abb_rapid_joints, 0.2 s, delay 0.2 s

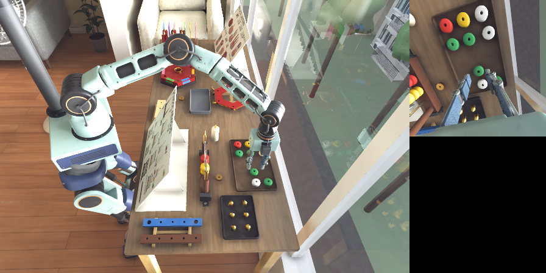R joints 8 66 -41 67 42 63 -119, 580 -299 73, -2 1 -100, 93 -37 -2, 42. Torso joints 374. Base. Camera 140 -758 921, 27 60 -75, 92 -39 2
MoveAbsJ [7.8,65.5,-40.7,66.7,41.8,62.9,-118.9], vmax, fine, tool0;
g_MoveTo 42.3;
Set_torso [374.4];
Set_base [0.0,0.0,0.0];

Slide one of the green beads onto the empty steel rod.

MoveAbsJ [8.0,65.9,-40.3,66.7,42.2,61.8,-119.1], vmax, fine, tool0;
